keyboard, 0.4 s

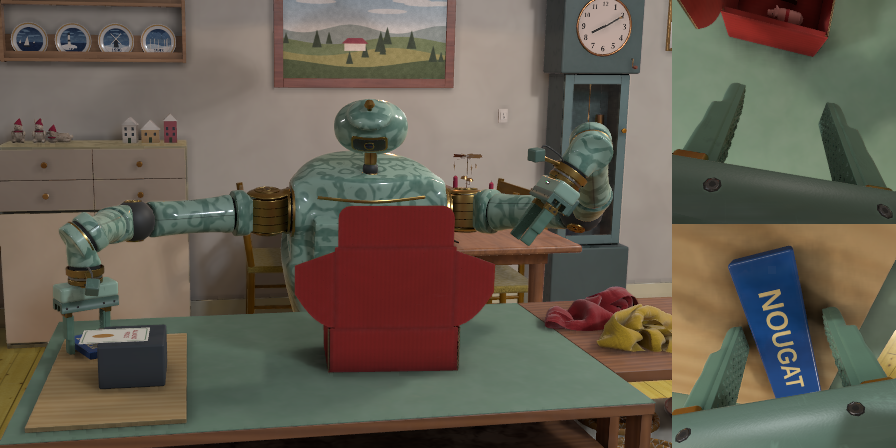R -469 522 1572, -1 100 0, -79 -1 -61, 56. L 358 311 1608, -59 81 -6, -8 2 100, 56. Base. Camera 545, 0 18 98, 100 -1 0

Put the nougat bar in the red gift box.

R> x6
